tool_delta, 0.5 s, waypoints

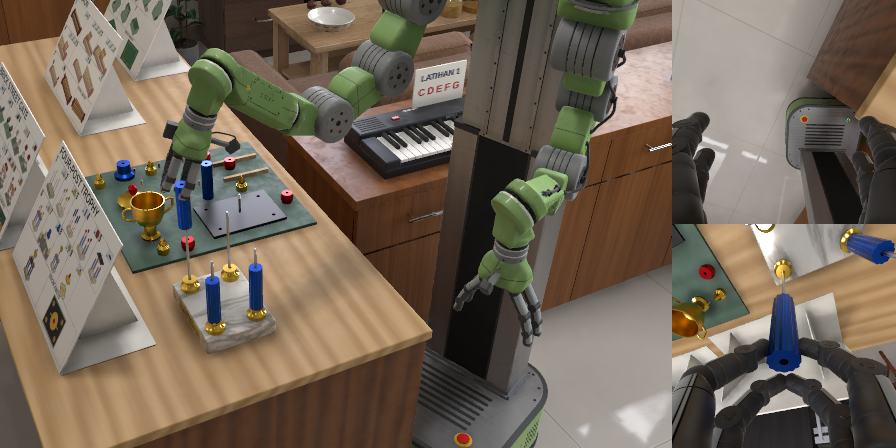R -278 903 1384, -35 94 -4, 14 1 -99, 20, tips 18 -18 147, 18 19 146, -18 7 146, -18 -4 146. L 346 1048 1196, 0 100 0, -78 0 63, 126, tips 18 74 147, 18 -74 147, -18 -74 147, -18 74 147. Base. Camera 1956, 2 58 82, 100 -4 0

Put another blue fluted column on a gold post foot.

R531500581500501500485t500514494i500479492m500482491r500519490 L500500500 B500500500
